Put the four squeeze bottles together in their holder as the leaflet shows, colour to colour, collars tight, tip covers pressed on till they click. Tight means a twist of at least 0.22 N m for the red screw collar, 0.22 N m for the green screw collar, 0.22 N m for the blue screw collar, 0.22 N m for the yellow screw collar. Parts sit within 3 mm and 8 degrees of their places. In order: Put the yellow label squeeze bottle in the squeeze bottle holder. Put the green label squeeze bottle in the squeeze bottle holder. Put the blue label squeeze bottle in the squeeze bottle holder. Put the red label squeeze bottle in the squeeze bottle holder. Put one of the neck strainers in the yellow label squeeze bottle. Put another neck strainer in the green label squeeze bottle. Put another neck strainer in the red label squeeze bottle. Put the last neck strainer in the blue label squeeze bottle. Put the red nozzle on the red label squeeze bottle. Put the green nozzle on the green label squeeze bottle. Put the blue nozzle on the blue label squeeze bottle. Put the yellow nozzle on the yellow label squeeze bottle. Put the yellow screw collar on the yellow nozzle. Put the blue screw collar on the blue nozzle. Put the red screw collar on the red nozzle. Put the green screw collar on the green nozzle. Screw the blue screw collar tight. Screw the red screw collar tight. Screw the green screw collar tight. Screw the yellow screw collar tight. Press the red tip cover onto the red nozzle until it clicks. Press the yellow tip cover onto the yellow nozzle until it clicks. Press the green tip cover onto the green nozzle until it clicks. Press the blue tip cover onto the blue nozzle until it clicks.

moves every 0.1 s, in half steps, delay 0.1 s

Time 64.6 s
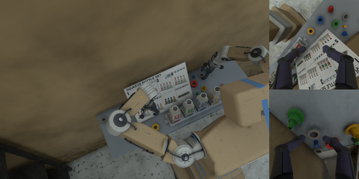C563 R575868455466594504488500401045t500469646i500530647e629768419 L481807365500600500407500537044t500531646i500470646e454721323

R500508500
hold
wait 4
R500500498
hold
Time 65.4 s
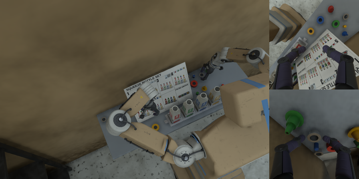C563 R574871455466594504488500401045t500469646i500530647e628770418 L481807365500600500407500537044t500531646i500470646e454721323

hold
Rt500505500i500495500
hold
Rt500505500i500495500
Rt500505500i500495500
Rt500505500i500495500
